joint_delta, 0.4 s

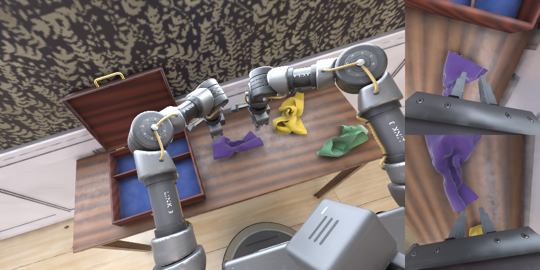R joints 109 5 -119 83 -65 22 78, 571 -84 83, 0 0 -100, 100 -1 0, 29. L joints 108 5 -118 78 -67 22 73, 586 87 82, 1 0 -100, 100 -1 1, 29. Torso joints 608. Base. Camera 128 145 883, 51 -1 -86, -26 -95 -15

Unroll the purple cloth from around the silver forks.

R452474482470527469503500 L445462466398526500452500
